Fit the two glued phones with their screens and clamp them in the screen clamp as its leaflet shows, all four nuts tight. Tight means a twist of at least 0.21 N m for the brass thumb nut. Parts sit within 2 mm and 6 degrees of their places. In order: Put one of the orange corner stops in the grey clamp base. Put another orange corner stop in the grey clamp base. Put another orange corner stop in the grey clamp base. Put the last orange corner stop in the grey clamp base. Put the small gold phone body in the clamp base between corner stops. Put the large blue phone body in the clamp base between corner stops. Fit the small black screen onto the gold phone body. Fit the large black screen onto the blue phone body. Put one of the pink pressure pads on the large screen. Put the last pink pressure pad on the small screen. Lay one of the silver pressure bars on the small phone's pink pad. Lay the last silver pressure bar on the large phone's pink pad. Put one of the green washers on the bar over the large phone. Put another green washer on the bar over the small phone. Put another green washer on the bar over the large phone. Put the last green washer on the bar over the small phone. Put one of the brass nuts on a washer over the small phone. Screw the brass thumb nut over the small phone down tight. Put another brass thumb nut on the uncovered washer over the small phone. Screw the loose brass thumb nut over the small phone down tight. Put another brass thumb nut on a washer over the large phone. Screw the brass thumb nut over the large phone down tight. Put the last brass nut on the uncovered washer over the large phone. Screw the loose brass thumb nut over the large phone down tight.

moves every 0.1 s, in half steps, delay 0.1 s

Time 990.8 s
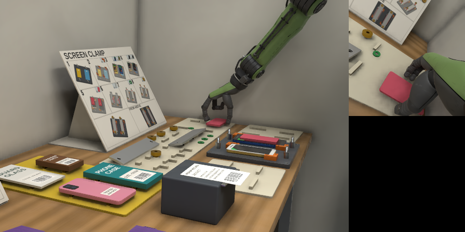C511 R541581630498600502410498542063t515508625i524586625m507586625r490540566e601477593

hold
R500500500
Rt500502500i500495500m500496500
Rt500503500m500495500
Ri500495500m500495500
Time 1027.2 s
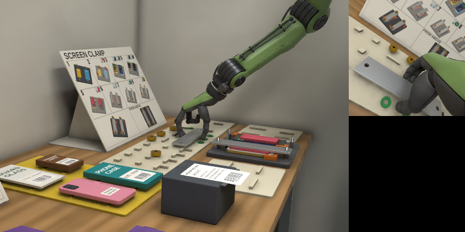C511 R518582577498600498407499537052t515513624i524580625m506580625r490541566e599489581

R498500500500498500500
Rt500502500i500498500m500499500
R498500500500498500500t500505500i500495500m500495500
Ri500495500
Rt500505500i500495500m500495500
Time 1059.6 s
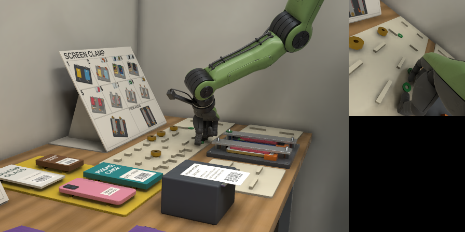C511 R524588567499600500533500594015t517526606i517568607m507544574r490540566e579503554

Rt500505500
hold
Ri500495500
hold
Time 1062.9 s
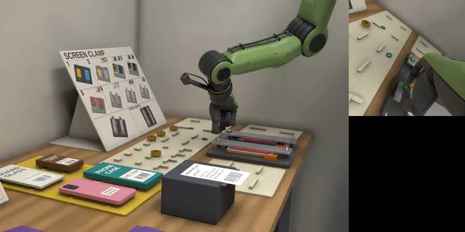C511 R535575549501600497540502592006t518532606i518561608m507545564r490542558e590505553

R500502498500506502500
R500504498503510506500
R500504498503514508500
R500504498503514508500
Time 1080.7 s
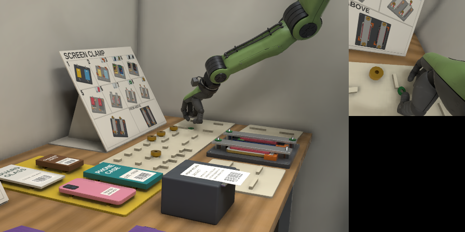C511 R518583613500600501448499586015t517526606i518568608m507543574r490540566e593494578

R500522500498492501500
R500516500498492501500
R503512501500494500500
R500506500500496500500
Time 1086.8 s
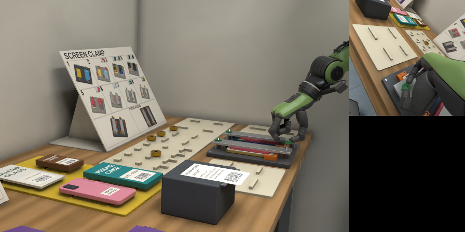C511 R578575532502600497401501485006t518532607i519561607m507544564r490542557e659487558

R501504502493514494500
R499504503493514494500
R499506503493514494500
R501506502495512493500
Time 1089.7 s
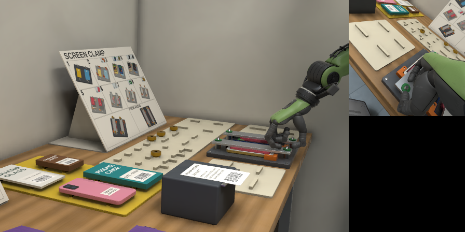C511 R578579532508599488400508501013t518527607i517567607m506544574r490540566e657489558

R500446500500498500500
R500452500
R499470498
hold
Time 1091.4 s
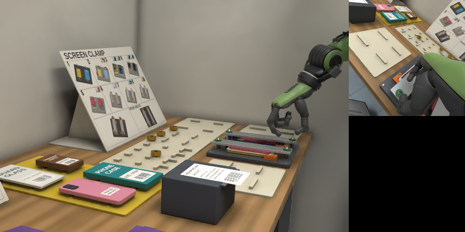C511 R579569532508599488400508500025t518520615i515577619m506543574r490540566e660485562

Rt499479501
Rt498490499i501507499
hold
hold
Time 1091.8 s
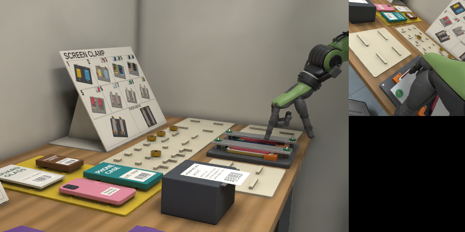C511 R579569532508599488400508500070t515488623i515605624m506543574r490540566e660485562

hold
R475490501501498504500t500509501i500492501
R448480503504496505500t500516501i500488501
R416484505507498506500t500515501i500488501
R397494506507500506500t500512500
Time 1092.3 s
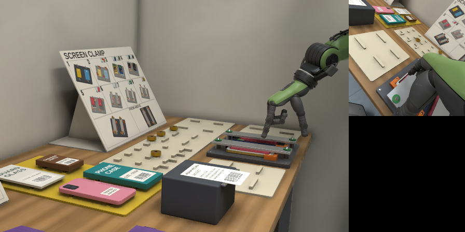C511 R574567532506599489400506498058t515496624i515597626m506543574r490540566e657486563

R386500504509502507500t500512500i500492499
R386500504509504505500t500513500i500490500
R385500502507506506500t500512500i500490500
R386500504506506504500t500509500i500489500
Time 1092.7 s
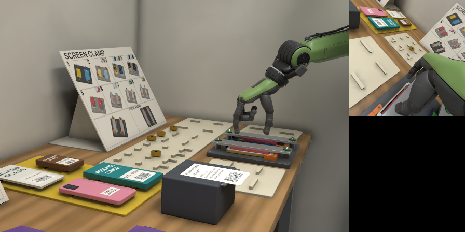C511 R552567533502600495400502500037t515512625i516585626m506543574r490540566e642497562

R386500504506506504500t500499500i500498500
R385498502506504504500t500504499i500493499m500500498r500501498
R384498500505504502500t500498500i500499500m501500500r500500501
R386498499504506500500t500503499i500494499m500500499r500500499
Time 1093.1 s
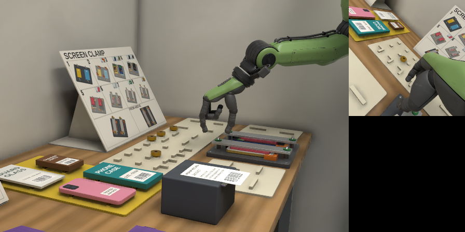C511 R529567534499600499400499504027t515518624i516577626m506543574r490540565e623505557

R386498499503506501500t500501500i500498500m500500501r500500501
R389500501503504501500t500503500i500496500
R403508499503504501500t500501500i499500500r500500501
R426520499500502500500t500503500i500497500r500500499
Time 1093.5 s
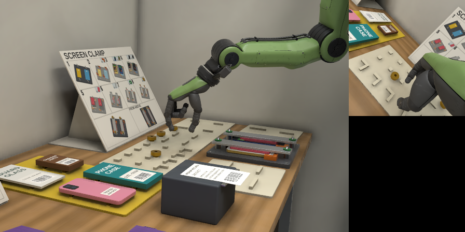C511 R506567533499600501400499508022t515521624i516572625m506543574r490540566e601509550

R457534500t500499500i500501500r500500501
R481538501499500498500i500501500
R497526503r500500501
hold
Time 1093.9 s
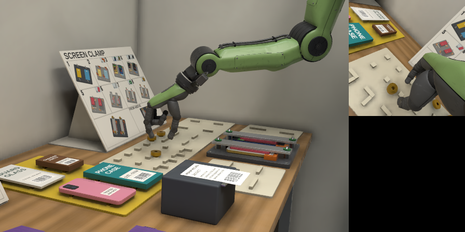C511 R495573533500600501400500508021t515521624i515572625m506543574r490540566e590508545

R501500502
hold
R499502498
R492512486500496500500
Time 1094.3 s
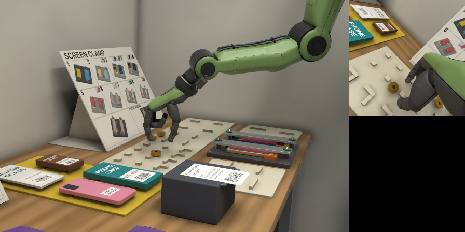C511 R495574533500600501400500509022t515521624i515573625m506543574r490540566e590508545

R485522474498494501500
R486530475
R492532486497498499500
R496526495500498500500
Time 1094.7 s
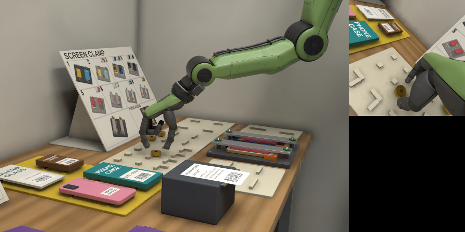C511 R493579529500600500400500506022t515521624i515573625m506543574r490540566e586508542

R500520500
R502512499
hold
hold
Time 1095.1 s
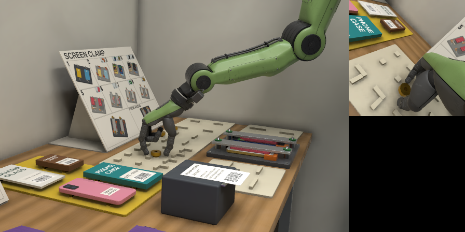C511 R492583529500600500400500505022t515521624i515573625m506543574r490540566e585508540

Rt500504500i500496500
hold
Rt500504500i500496500
Rt500503500i500496500
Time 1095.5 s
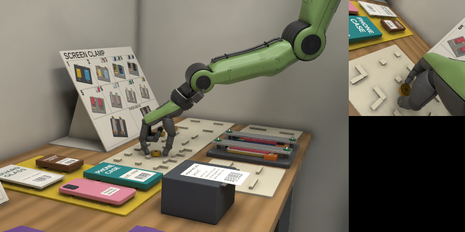C511 R492583529500600500400500505017t515524624i515570625m506543574r490540566e585508540

Rt500503500i500496500
R500500500t500503500i500496500
Rt500503500i500495500
Rt499504500i499500500
Rt500502500i500497499r500500499
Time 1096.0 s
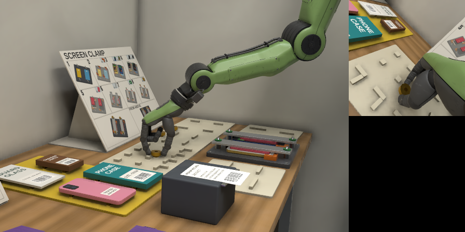C511 R492583529500600500400500505012t516527624i515566626m506543574r490540566e585508540

Rt500507498i501491497m500500498r500500497
Rt501512497i502485496m500500497
Rt501513496i502486496m500500497r500500497
Rt501514496m500500497r500500497
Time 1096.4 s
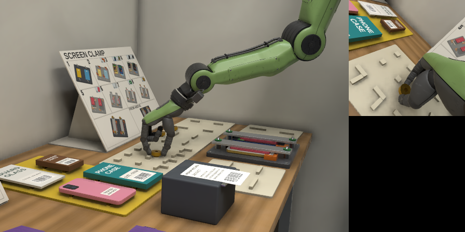C511 R492583529500600500400500505011t515528624i515564625m506544572r490540564e585508540

Rm500500497r500500497
Ri502487496m500500497r500500497
Rm500500497r500500497
hold
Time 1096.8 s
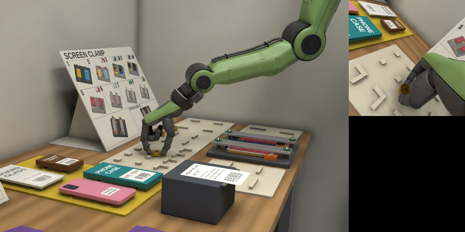C511 R492583529500600500400500505010t515528624i515564625m506544568r490540560e585508540

R500498500m500500497r500501497
R500488500
R503478501m500500497
R513470510500502500500m500501498r500501499
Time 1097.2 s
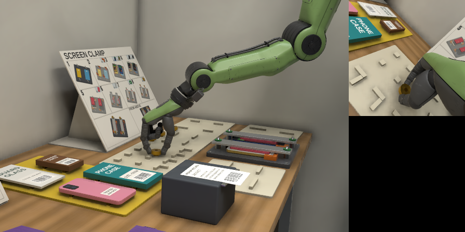C511 R492581529500600500400500505010t515528624i515564625m507544565r490541557e585508540

R528470521501504502500
R550474541501508502500
R572482553503508501500
R587486558502508499500
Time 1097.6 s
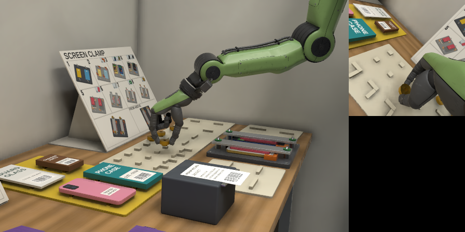C511 R499576535499600501400499509011t515528624i515564625m507545563r490542556e592509546

R593486552500508500500
R595486545
R594486536
R586486527499500498500
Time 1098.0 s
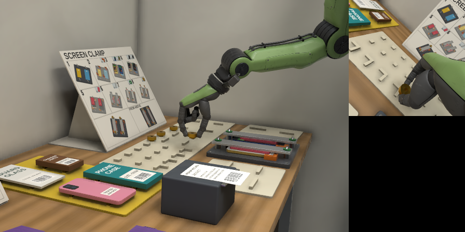C511 R518573545498600501401498513011t515528624i515564625m507545563r490542556e610506559

R573488517497500499500
R559490509497500499500
R545492504
R526496501499500498500
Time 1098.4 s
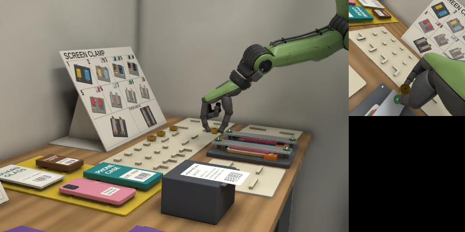C511 R533570549499600500401499513011t515528624i515564625m507545563r490542556e623500568

hold
hold
hold
R499508498
R499516498
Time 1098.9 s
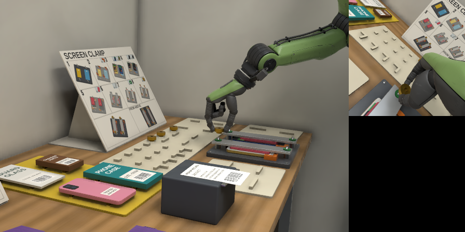C511 R535570549500600499401500513011t515528624i515564625m507545563r490542556e626499569

R499518498498500501500
R500514500
hold
R500502500
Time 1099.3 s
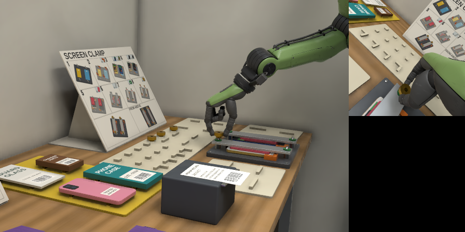C511 R534573549500600499401500513011t515528624i515564625m507545563r490542556e625500568

Rt503514496m500500499r500501499
hold
hold
R500502500494506502500
R501502502489512504500
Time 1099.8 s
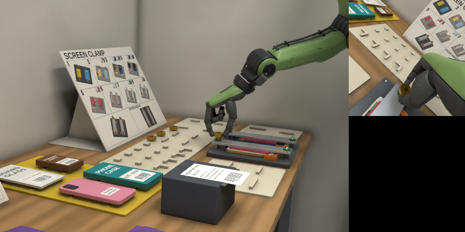C511 R534573549499600498401500513011t515528624i515564625m507545563r490543555e625500568

R501502504483518507500
R501502504479522506500
R501502504477524507500
R502502506477522507500
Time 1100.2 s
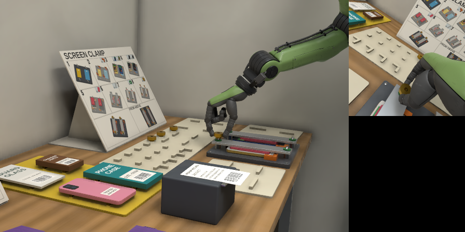C511 R535573549494599486403498526011t515529624i515564625m507545563r490543555e627499569

R502502506475520508500
R503504503474520510500
R503504503474516510500
R501502504478512511500t502510498i502490498
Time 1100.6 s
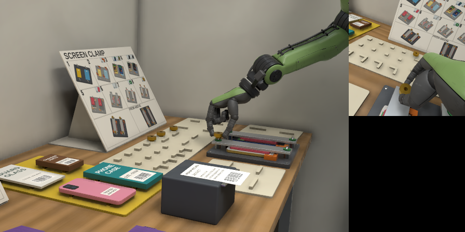C511 R535574549485594470408498540010t515529624i515565625m507545563r490543555e628497572

R501502502485508506500t501503499i501496499
Rt500499500i500501500
Rt500498500i499502500
Rt500497500i499503500
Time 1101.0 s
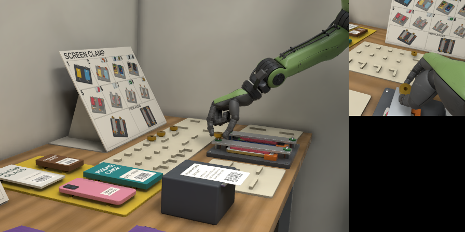C511 R535574549480591463410499544012t515528624i516566625m507545563r490543555e629496573

Ri500502500
hold
Rt500499500i500501500m500499505r500498504
Rt500499501i500501500m500498507r500497506
Rm500499509r500497507
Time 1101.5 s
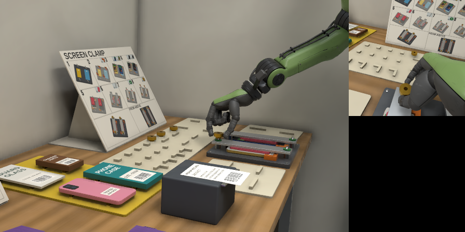C511 R535574549480591463410499544016t515525624i515569625m507544565r490542557e629496573

Rr500499506
Rt500499500m500501504r500500505
hold
R500500500502498499500m500500502
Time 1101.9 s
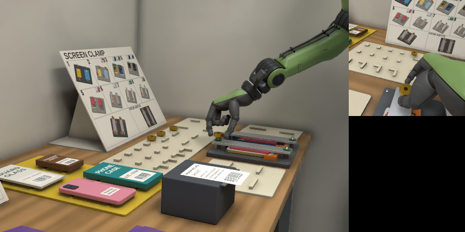C511 R535574549480591463410499544017t515524625i515570626m507543573r490540565e629496573

R500500500507496497500
R499498498513492495500
R499498498517490493500
R499498496519490493500
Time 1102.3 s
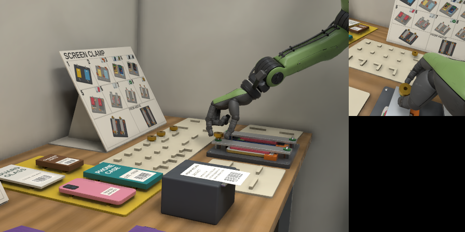C511 R535574549484593468409498541018t515523624i515570626m507543574r490540566e629496573

R499498496519488493500
R499498496520484492500
R499500496523482493500
R498500494523480493500
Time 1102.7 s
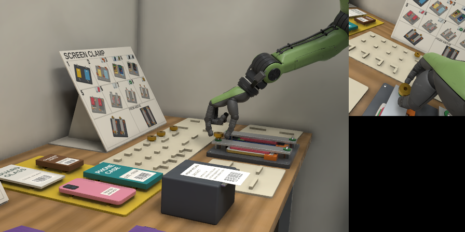C511 R535574549491598480405498532018t515523624i515570626m507543574r490540566e628498571

R499500496519480495500
R500498496517480495500
R500498496516480496500
R501500497516482496500
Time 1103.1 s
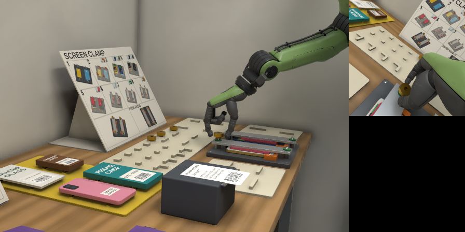C511 R535574549497600493402498517018t515523624i515570626m507543574r490540566e626499569

R511500500511488496500
R520500503507494495500
R524500508
R522502513
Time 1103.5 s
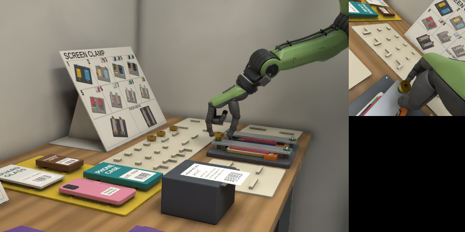C511 R537573549500600500400500510020t515523624i515574626m507543574r490540566e627499569

R521502520i500493499
R516502524500502500500i500491499
R475500523500512500500i501490499
R432500514500520500500i501492499
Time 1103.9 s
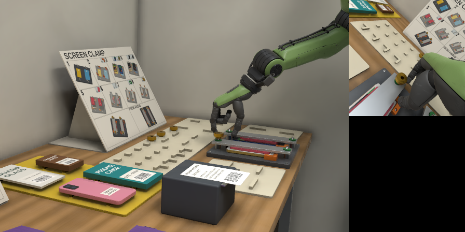C511 R540574553500600500401500511018t515523624i515571625m507543574r490540566e629497572

R438498496500512500500i500499500
R477500481500500500500i500502500
R504498477500494500500i500503500
R508498477500494500500t505502500
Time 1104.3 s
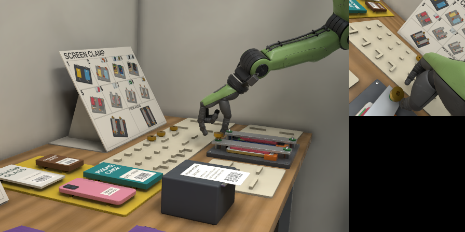C511 R531574552501600500401501516019t510522624i515568625m507543574r490540566e622500569

R502498478501494502500t507503500
R496498478501494502500
R489498478t508504500
R484498481498498501500t508507499
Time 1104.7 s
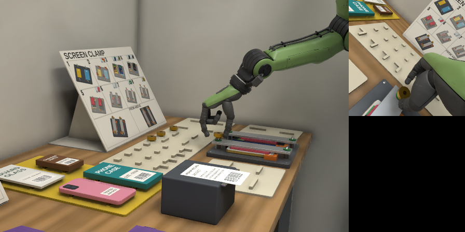C511 R532574549500600501401500512022t512519625i515569625m507543574r490540566e623501567

R481498479t507509499
R487500477500496500500t504511498
R531500479500490500500t501510499
R577500487500484500500t497502500
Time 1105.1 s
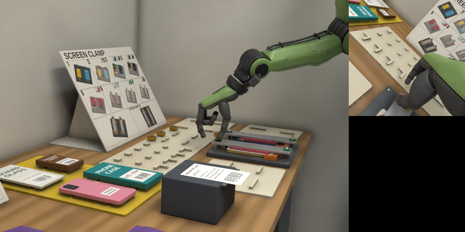C511 R530574544500600500401500510015t520526624i515570625m507543574r490540566e621503563

R571500496500488500500t496497501
R533498498t496496500
hold
R497502497
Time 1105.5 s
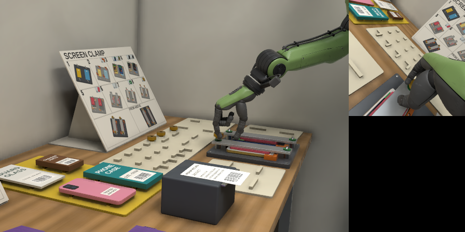C511 R541573543500600500400500503016t516525624i515570625m507543574r490540566e630500565

R497502499500500500500t499499500
hold
R500498506
R491500516500504500500
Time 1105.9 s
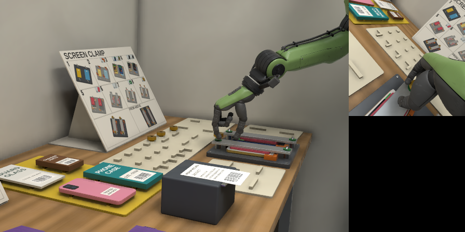C511 R540574543500600500400500503017t515524624i515570625m507543574r490540566e630500565

R485500521500508500500
R485502523500508500500
R492502524500506500500i498503501
R501502530500506500500
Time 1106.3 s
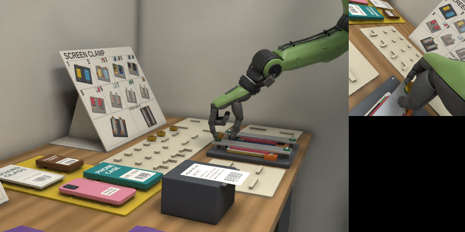C511 R537573546499600500400499507018t515524624i517571625m507543574r490540566e629500567

R507502529i498498500
R512502525501504497500i498495499
R516502519i499492499
R519502521i500490498
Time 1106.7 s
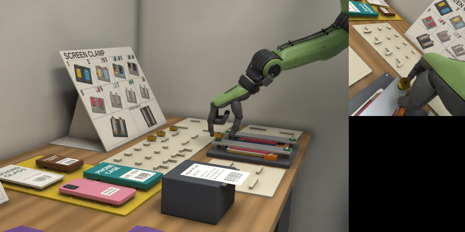C511 R538573550500600500400500510021t515524624i514577626m507543574r490540566e628498570

R496502523500506500500i501489498
R449500522500516500500i501489498
R430498508500516500500i500496500
R458500486502506499500i500502501
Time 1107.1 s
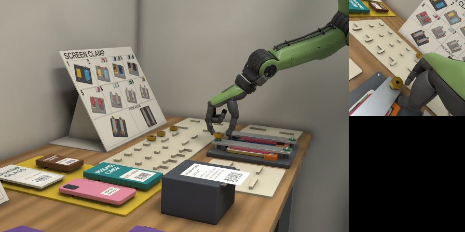C511 R534574555499600500401499517016t515524624i515566624m507543574r490540566e626498572

R493500477502496499500i500504501
R508496476500492500500
R506498478t506501501
R500498478498496501500t508502501
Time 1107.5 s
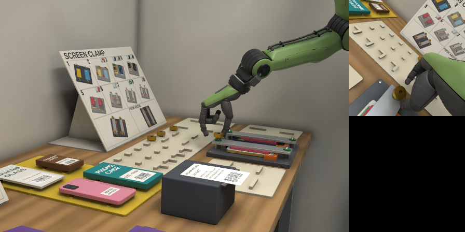C511 R532574551501600500401500514019t510522624i515569625m507543574r490540566e622501568

R494498479498496501500t508503501
R488498479t509505500
R484500481500496500500t508508499
R480500478t505510499
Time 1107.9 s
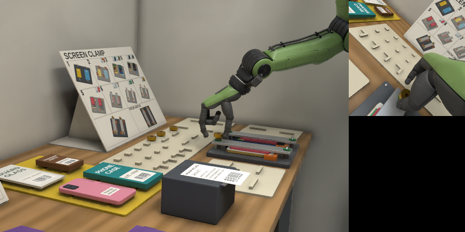C511 R531574547500600500401500512024t516517625i515570625m507543574r490540566e623502565

R506500478500492500500t502510499
R558500484500486500500t499506499
R577500498500488500500t496499500
R544498513498496501500t496497500
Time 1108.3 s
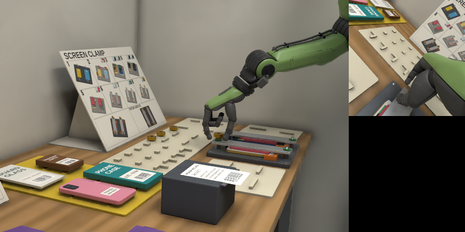C511 R536574543501600500400501505014t519528624i515570625m507543574r490540566e625502563

R504498520498504501500t496496500
R489504521500506500500
R483504524501508497500t499499500i498497499
R480502525501508497500i498496499
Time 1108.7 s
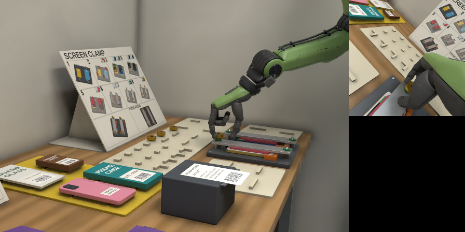C511 R538574546499600500400499507019t515524624i516572626m507543574r490540566e629500567

R482500520500508500500
R489500511500504500500
Ri500497500
Ri500499500
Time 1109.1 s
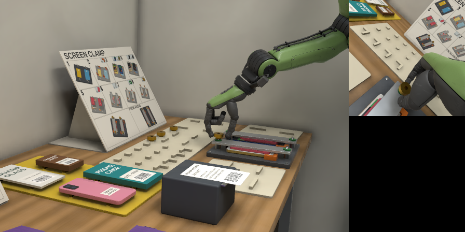C511 R535574549500600500401500511017t515524624i515569625m507543574r490540566e626500568

Ri500501500
R500500500
R502500499
R511500502500498500500
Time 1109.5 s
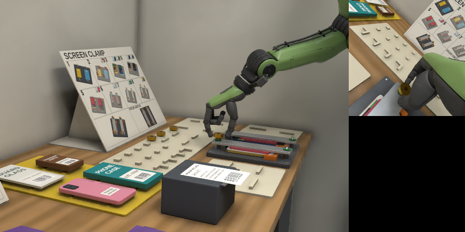C511 R535574549500600500401500511017t515524624i515569625m507543574r490540566e625500568

R521500505
R523500508500498500500
R520500514
R521502520i501494500
